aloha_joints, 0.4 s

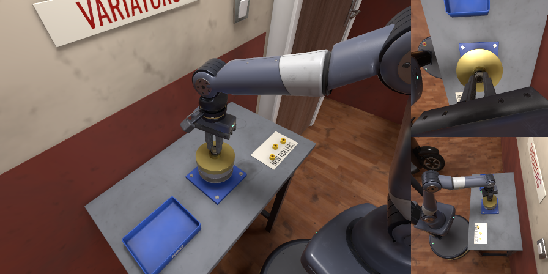R joints -30 32 73 0 75 -89, 480 241 156, 0 1 -100, 88 48 0, 18. Torso joints 467. Camera 108 459 631, 63 -32 -71, -51 -86 -6
[-0.516, 0.555, 1.282, 0.008, 1.303, -1.556, 0.16, 0.467]

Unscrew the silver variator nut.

[-0.516, 0.552, 1.285, 0.007, 1.300, -2.519, 0.00, 0.467]
